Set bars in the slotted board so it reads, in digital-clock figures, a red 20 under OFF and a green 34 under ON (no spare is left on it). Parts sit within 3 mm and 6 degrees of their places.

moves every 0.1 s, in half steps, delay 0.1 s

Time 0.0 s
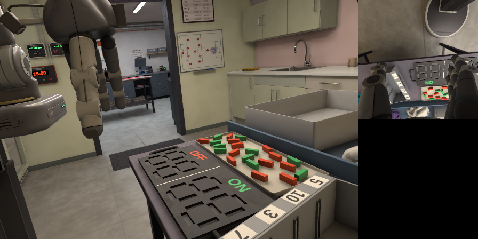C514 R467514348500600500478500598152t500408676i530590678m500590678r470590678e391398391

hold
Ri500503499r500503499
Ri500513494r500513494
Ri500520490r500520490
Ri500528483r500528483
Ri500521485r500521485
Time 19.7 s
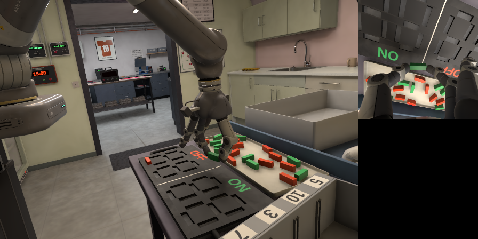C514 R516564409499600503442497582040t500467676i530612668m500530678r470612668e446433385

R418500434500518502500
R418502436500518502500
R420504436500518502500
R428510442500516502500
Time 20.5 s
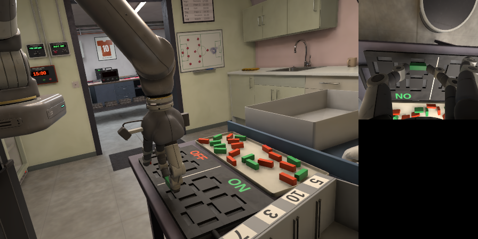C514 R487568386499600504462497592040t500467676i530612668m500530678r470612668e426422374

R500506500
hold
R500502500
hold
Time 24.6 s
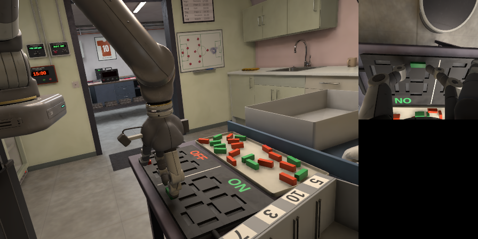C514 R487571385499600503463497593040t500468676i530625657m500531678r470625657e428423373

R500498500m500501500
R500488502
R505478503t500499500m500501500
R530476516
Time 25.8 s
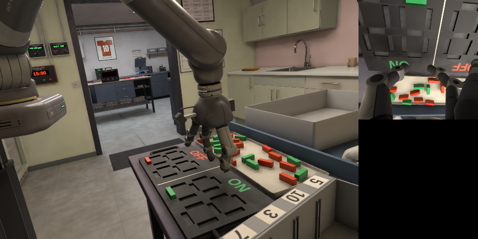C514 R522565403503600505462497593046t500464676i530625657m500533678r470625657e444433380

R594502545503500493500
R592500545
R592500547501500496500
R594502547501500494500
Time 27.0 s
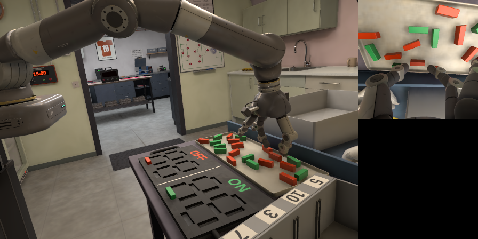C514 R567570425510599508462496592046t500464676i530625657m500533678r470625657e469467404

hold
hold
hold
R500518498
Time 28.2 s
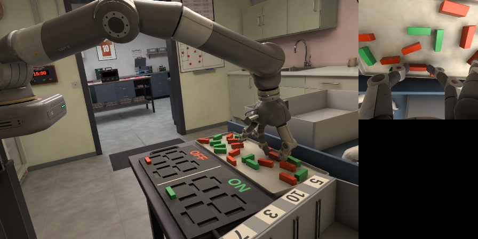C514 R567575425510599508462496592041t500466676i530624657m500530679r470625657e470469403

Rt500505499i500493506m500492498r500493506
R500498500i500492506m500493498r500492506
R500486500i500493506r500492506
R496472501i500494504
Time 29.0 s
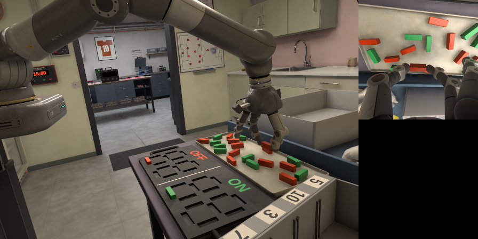C514 R559565426511599508462497593040t500467676i530611668m500530679r470609669e466459400

R396494523i500499501
R393498524r500501500
R393500524
R393500524
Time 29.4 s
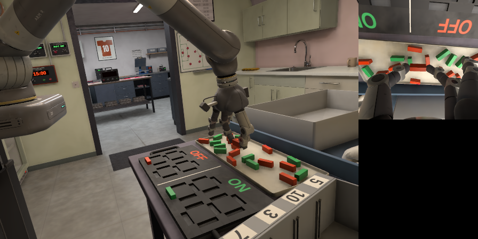C514 R536564431511599508462497593040t500467676i530610668m500530679r470610668e456440396

R393500526e459446499
R393500526
R393500526i500500499r500501499
R393500526
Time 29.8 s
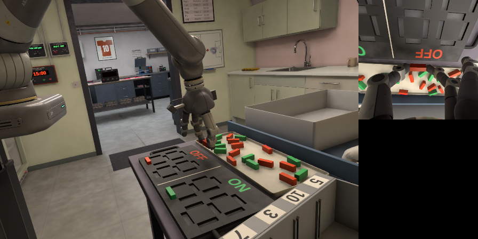C514 R513564437511599508462497593040t500467676i530610669m500530679r470610669e446427396

R393500526
R395502523
R404510521
R418518518
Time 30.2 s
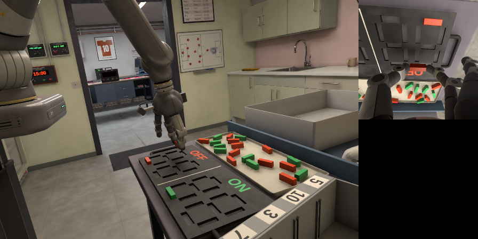C514 R489564442511599508462497593040t500467676i530610668m500530679r470611668e437416402

R448522514
R477524505
R492518502
R498508500
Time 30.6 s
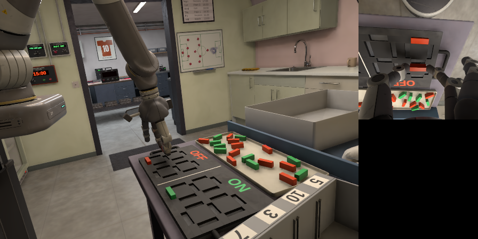C514 R479569445510599508462497593040t500467676i530610668m500530679r470611668e436413409

R500502500
hold
hold
R500500500
hold
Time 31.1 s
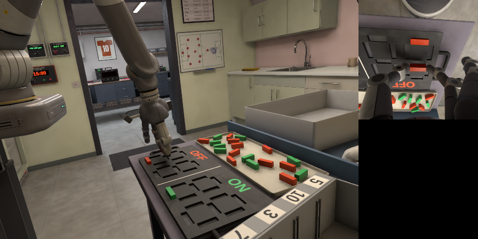C514 R479570445510599508462497593040t500467676i530610668m500530679r470611668e437414409

hold
R498508500
R498516500
R498516500
R500512500t500503499m500496499
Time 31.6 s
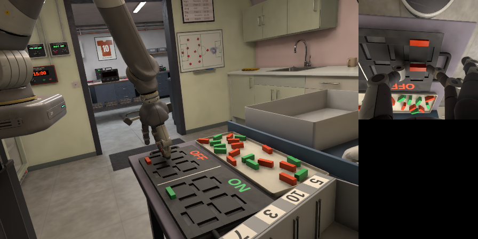C514 R479572445510599508462496593040t500467676i530610668m500530679r470611668e438415410

R500508500t500501500m500498500
R500506500t500499500m500501500
R500502500t500498500m500502500
R500500500t500496500m500503500
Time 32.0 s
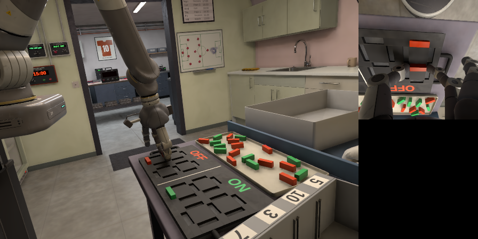C514 R479573445510599508462497593042t500466676i530610668m500531679r470611668e439416412

R500494500t500495500m500504500
R502486500t500505500i500515489m500494499r500514489
R506478501496500509500t500512500m500487499
R509476502492500518500
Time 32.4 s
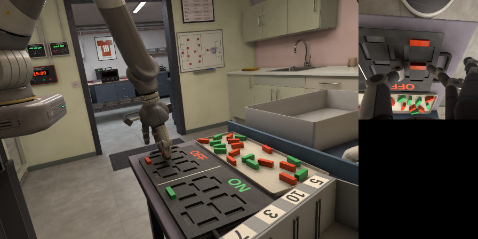C514 R479571445509599507462497593042t500466676i530617663m500531679r470618663e438415411

R507484503495500515500t500502499i500503498m500496499r500503498
Rt500503499i500496504m500495499r500495504
Rt500501500i500501500m500499500r500499500
Rt500504499i500498502m500496499r500499500
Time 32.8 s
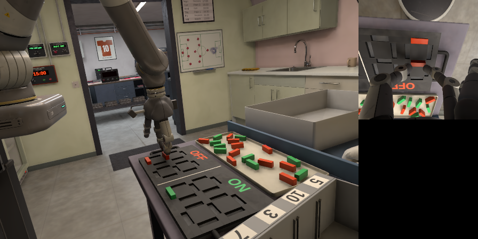C514 R480568445501600504462496593025t500473675i530622659m500521677r470620661e439417406

Ri500498502r500502498
Rt500504499i500496504m500495498r500501499
R500506500498500502500t500499501i500502498m500501501r500508493
R500512500497500505500t500502500i500502498m500496499r500507494
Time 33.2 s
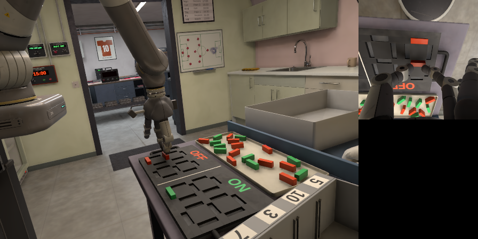C514 R480569445501600504462496593017t500477675i530620661m500517676r470616665e439417406

R502512502t500500501i500505495m500503502r500508493
R502510500t500502500i500504496m500498500
R500512498t500500501i500505496m500504502
R500516500i500503497m500505502r500505496
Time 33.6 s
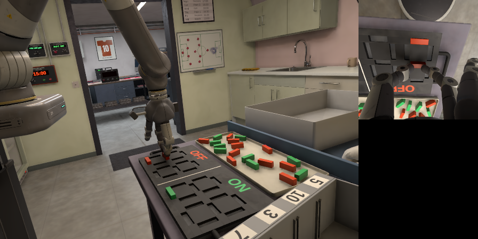C514 R480571445499600503462497593016t500478675i530620661m500517677r470621660e442419407

R500514500i500505496m500505502
R500514500i500502498m500507503r500502498
R500516500m500507503
R500514500t500494500m500513503
R500504500t500485500m500523503
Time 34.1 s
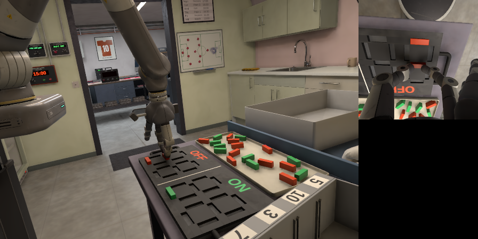C514 R480572445499600503462497593016t500478676i530624657m500517676r470624657e442419407

R498494500t500482500m500526503
R498494502t500488501m500525503
Rt500497500m500504500
R500498500t500502500m500493499
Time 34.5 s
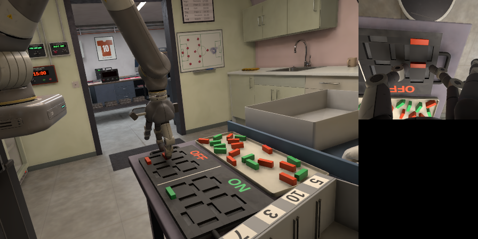C514 R480571445499600503462497593055t500463676i530624657m500541679r470624657e442419407

Rm500490499
hold
hold
R500488500
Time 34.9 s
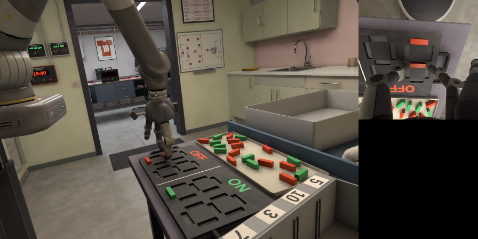C514 R480571445499600503462497593046t500464676i530624657m500534678r470624657e441419407

R506478499500502500500t500504500m500496500
R527476500500510500500t500512500m500488500
R552482503500522500500t500512500m500488500e508510490
R569490505500530500500t500508500m500493500e521520493
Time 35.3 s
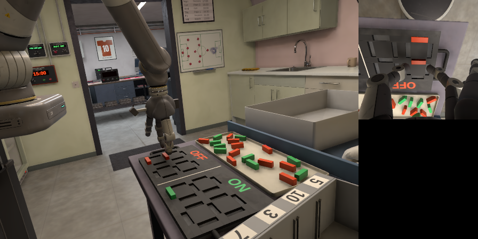C514 R482567445499600503466497594038t500468676i530624657m500529678r470624657e440417406

R577496504500534500500t500504499i500499501m500495498r500499501e528524504
R579498503500534500500t500503500i500501500m500497500r500500499
R581500505500534500500t500502499i500499500m500496499r500499500
R581500505500536498500t500505499i500497503m500492498r500496504
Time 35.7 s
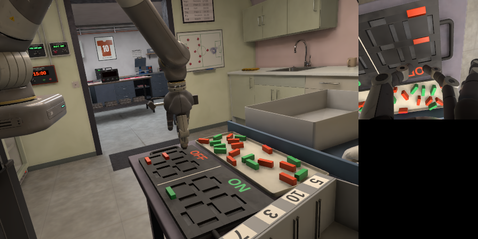C514 R499565446499600503490497599021t500477675i530624657m500520677r470624658e446423406

R579500505500536498500t500501500i500500499m500499500r500501499
R579502503500534498500t500504499i500502498m500495499r500498502
R579504503500534498500t500499500i500504496m500501501r500501499
R568508503500530500500t500503499i500503498m500495499r500502498
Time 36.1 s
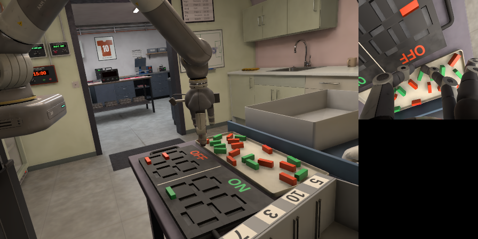C514 R517566447500600503518497598013t500479675i530620661m500516677r470621661e453430410

R556512504502524500500t500499501i500503497m500504501r500505496
R535516500500516498500i500505496m500504501r500505496
R516516500500508498500i500503497
R504510501m500502501
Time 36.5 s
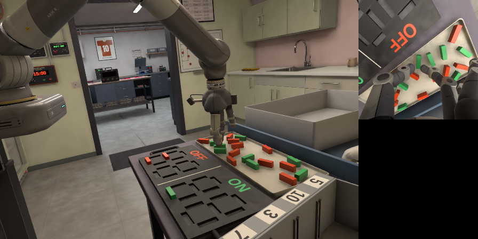C514 R529568448500600503536497593014t500480675i530623659m500517677r470622660e458438413

R500506500
hold
hold
hold
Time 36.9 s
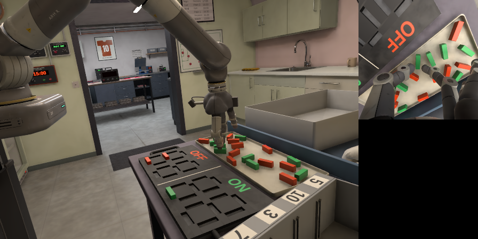C514 R530570448501600503537497593017t500479676i530624657m500519678r470625657e459439413

R500518498
R500534498500498500500
R500530500
R500514500t500504500m500496500
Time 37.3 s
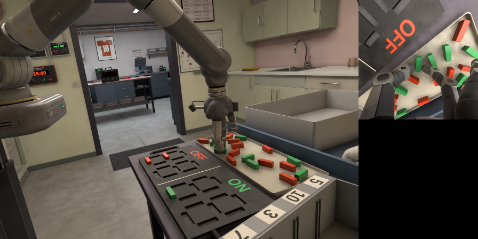C514 R530575448501600503536497593017t500479676i530625657m500519678r470625657e461441413

Rm500495500
Rt500505500m500495500
Rt500500501m500499500
Rt500502499i500498502m500495498r500497502
Rt500503498i500493506m500494497r500494505
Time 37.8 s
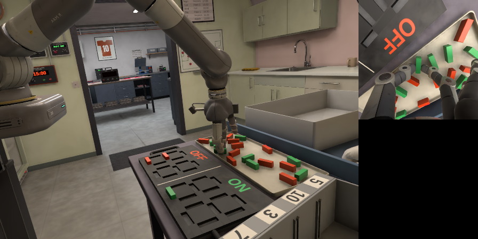C514 R530575448501600503536497593011t500482676i530625657m500516679r470625657e461442413

Rt500505498i500493506m500492497r500493506
R500498500i500492506m500494498r500492506
R500486500t500504499i500492506r500492506
R497472497500502500500i500492506r500492505
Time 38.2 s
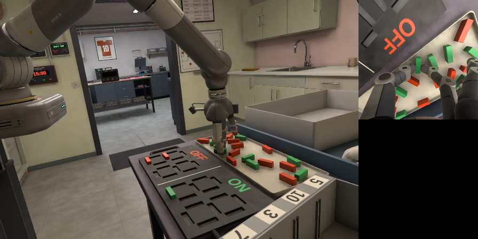C514 R530575448501600503536497593009t500482676i530617663m500515678r470617663e461442413

R489454480500512498500i500493504r500494504
R480446457500524500500i500496502
R468458431500532500500
R458480413500536500500i500501500
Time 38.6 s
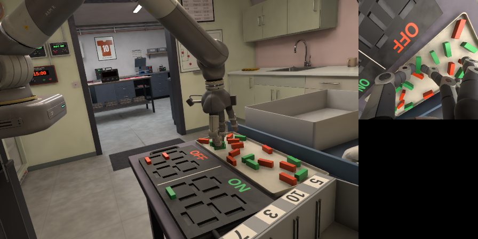C514 R527566443502600503545497589010t500482676i530608669m500515678r470609668e456434411

R454494404500536502500m500495498
R452498402500536502500i500501500r500501500
R452500402500536502500e466476456
R454500402500538500500
